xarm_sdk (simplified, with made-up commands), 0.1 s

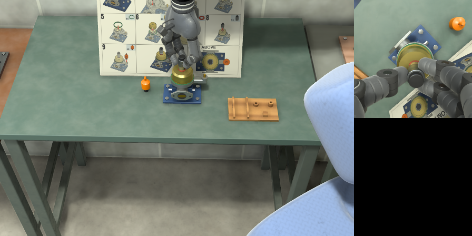R 763 80 146, 0 0 -100, 92 39 0, 11, tips 0 -17 175, 15 16 178, -15 17 177. Base. Camera -232 378 1070, 64 -18 -75, -28 -96 -1
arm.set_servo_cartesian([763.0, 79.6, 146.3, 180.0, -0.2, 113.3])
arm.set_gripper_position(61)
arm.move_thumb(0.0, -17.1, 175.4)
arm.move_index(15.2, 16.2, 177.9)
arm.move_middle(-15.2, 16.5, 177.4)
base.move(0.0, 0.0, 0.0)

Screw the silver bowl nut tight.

arm.set_servo_cartesian([762.4, 79.4, 147.1, 180.0, -0.3, 115.8])
arm.set_gripper_position(0)
arm.move_thumb(0.0, -12.6, 173.9)
arm.move_index(15.2, 11.7, 176.4)
arm.move_middle(-15.2, 13.0, 176.4)
